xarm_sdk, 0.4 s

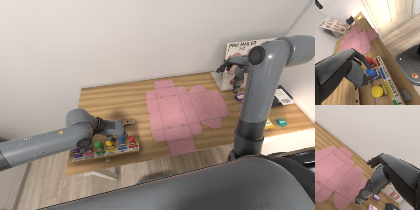R 435 -381 320, 0 0 -100, 100 0 0, 96, tips 17 -13 122, 29 106 123, 6 107 125, -18 107 121. L 367 119 101, -2 9 -100, -12 99 10, 13, tips 16 -26 123, 25 -66 124, 6 -45 64, -13 -42 58. Base. Camera 118 -15 711, 54 -12 -83, -21 -98 0
right.set_servo_cartesian([435.2, -381.0, 320.2, 180.0, -0.1, 90.0])
right.set_gripper_position(850)
right.move_thumb(16.9, -12.7, 121.9)
right.move_index(29.1, 106.0, 123.5)
right.move_middle(5.6, 107.0, 124.6)
right.move_ring(-18.0, 106.8, 121.1)
left.set_servo_cartesian([367.5, 118.9, 101.0, 174.5, -0.5, -173.1])
left.set_gripper_position(112)
left.move_thumb(16.2, -26.0, 122.8)
left.move_index(25.2, -65.6, 123.8)
left.move_middle(5.6, -44.6, 64.5)
left.move_ring(-13.5, -42.2, 57.6)
base.move(0.0, 0.0, 0.0)

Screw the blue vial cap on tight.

right.set_servo_cartesian([436.5, -380.2, 320.1, 180.0, 0.0, 90.0])
left.set_servo_cartesian([368.1, 122.3, 94.8, 174.1, 0.0, -126.6])
left.set_gripper_position(168)
left.move_thumb(17.2, -23.1, 123.6)
left.move_index(25.6, -72.3, 124.8)
left.move_middle(5.6, -43.9, 74.8)
left.move_ring(-13.3, -40.5, 66.2)
